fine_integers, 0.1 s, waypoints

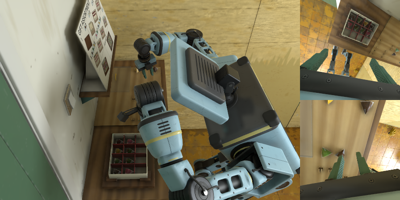R 407 -494 99, -15 -6 -99, -92 -35 16, 33. L 451 112 371, 3 -16 -99, 11 -98 16, 110. Camera 473 722 1150, -4 -69 -72, -100 7 -1
40669,-49354,9866,24715,-17087,-1346,3271,45131,11205,37133,29742,1698,370,11000

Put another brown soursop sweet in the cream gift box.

37581,-60117,8941,18323,-23826,-2388,3671,45123,11165,37142,29749,1702,363,11000
